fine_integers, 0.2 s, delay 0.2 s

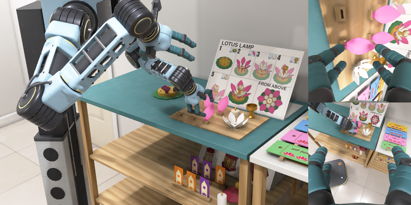R 344 -274 459, 25 78 -57, 96 -27 5, 112, tips 19 -66 131, 19 66 131, -19 66 131, -19 -66 131. L 440 199 93, 39 53 -75, 45 60 66, 53, tips 19 35 131, 19 -35 131, -19 -35 131, -19 35 131. Base. Camera 436 -1296 739, -12 91 -38, 99 11 -6
34360,-27437,45873,-18894,-14791,-10304,11170,1858,-6585,13116,1857,6568,13122,-1857,6568,13122,-1857,-6569,13122,44005,19853,9344,8715,26073,9852,5329,1905,3497,13064,1857,-3452,13079,-1857,-3458,13070,-1857,3490,13124,0,0,0

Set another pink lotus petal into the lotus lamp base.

34363,-27436,45874,-18898,-14804,-10309,11170,1858,-6583,13116,1857,6567,13123,-1857,6567,13123,-1857,-6567,13123,44500,20598,8402,8720,26073,9858,5355,1905,3430,13067,1857,-3470,13081,-1857,-3394,13068,-1857,3481,13128,0,1,3
